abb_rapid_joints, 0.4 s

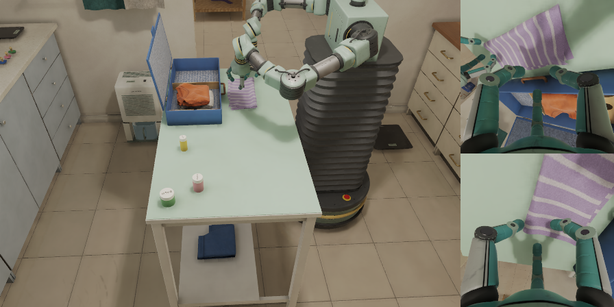R joints 85 33 -98 107 111 -94 118, 470 -127 887, 1 4 -100, 97 -26 0, 50, tips 0 -33 147, 28 16 147, -29 17 147. L joints 74 32 -67 93 119 -102 6, 541 84 969, 3 -38 -92, -11 92 -38, 48, tips 0 32 147, 27 -16 147, -28 -16 147. Torso joints 378. Base. Camera 650 1597 1855, -3 -75 -66, -100 5 -1
T_ROB_R: MoveAbsJ [85.2,33.3,-97.7,107.1,111.0,-94.5,117.9], vmax, fine, tool0;
T_ROB_R: g_MoveTo 49.9;
T_ROB_R: Set_thumb [0.0,-32.8,146.6];
T_ROB_R: Set_index [28.4,16.5,146.8];
T_ROB_R: Set_middle [-28.7,16.7,146.8];
T_ROB_L: MoveAbsJ [74.3,31.8,-67.1,93.0,119.4,-102.2,6.3], vmax, fine, tool0;
T_ROB_L: g_MoveTo 47.8;
T_ROB_L: Set_thumb [0.0,31.9,146.7];
T_ROB_L: Set_index [27.3,-15.8,146.6];
T_ROB_L: Set_middle [-28.0,-16.1,146.7];
Set_torso [378.2];
Set_base [0.0,0.0,0.0];

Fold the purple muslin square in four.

T_ROB_R: MoveAbsJ [84.9,31.8,-99.2,105.9,110.9,-95.4,118.9], vmax, fine, tool0;
T_ROB_R: g_MoveTo 50.2;
T_ROB_R: Set_thumb [0.0,-32.4,146.6];
T_ROB_R: Set_middle [-28.2,16.3,146.8];
T_ROB_L: MoveAbsJ [73.7,27.7,-65.0,90.7,119.1,-107.4,-7.8], vmax, fine, tool0;
T_ROB_L: g_MoveTo 47.5;
T_ROB_L: Set_thumb [0.0,32.0,146.7];
T_ROB_L: Set_index [27.4,-15.7,146.5];
T_ROB_L: Set_middle [-28.0,-16.2,146.7];
